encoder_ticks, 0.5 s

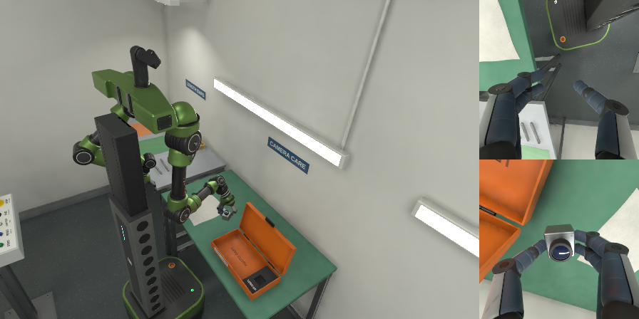R joints -17 -17 105 -40 -82 -97, 373 -206 926, 1 0 -100, -45 89 0, 38, tips 0 -26 144, 12 29 146, -12 29 146. L joints -19 -55 131 0 -106 0, 82 220 970, 16 -6 -99, -93 32 -17, 46, tips 0 32 145, 12 -31 147, -12 -31 147. Torso joints 824. Base. Camera -522 -1160 2225, 59 58 -56, 73 -68 7
1859,1860,3241,1595,1116,948,38,0,-26,144,12,29,146,-12,29,146,1833,1417,3542,2050,840,2049,46,0,32,145,12,-31,147,-12,-31,147,824,0,0,2048

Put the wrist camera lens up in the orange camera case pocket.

2201,1804,3284,1626,1254,793,23,0,-3,135,12,7,140,-12,8,140,1833,1417,3542,2050,840,2050,46,0,32,146,12,-31,147,-12,-31,147,824,0,0,2048
